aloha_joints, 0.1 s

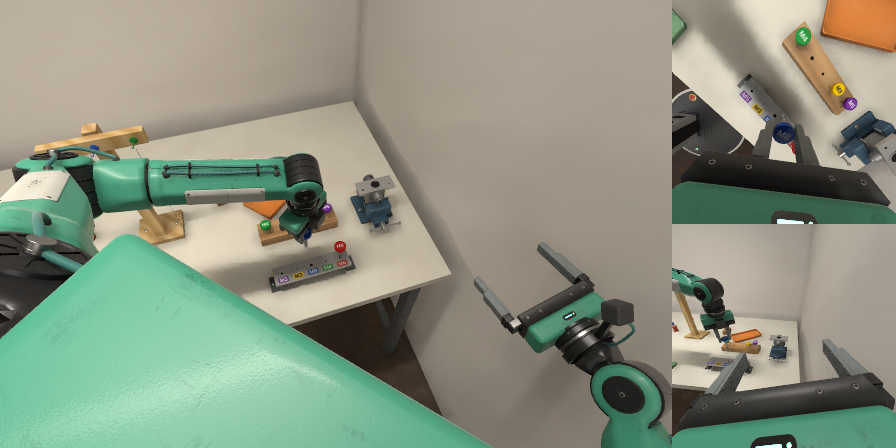R joints -4 21 -17 124 62 -39 128, 504 -70 341, 60 78 -16, 79 -57 23, 110. L joints 36 57 -63 108 51 -82 -43, 489 340 163, 6 10 -99, 100 -4 6, 29. Torso joints 872. Camera 117 38 853, 51 29 -81, 50 -86 0
[0.632, 0.988, -1.101, 1.888, 0.890, -1.423, -0.759, 0.26, -0.075, 0.365, -0.298, 2.156, 1.075, -0.682, 2.235, 1.00, 0.872]

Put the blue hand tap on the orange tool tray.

[0.668, 1.018, -1.124, 1.875, 0.823, -1.414, -0.888, 0.00, -0.075, 0.365, -0.298, 2.156, 1.074, -0.683, 2.236, 1.00, 0.872]
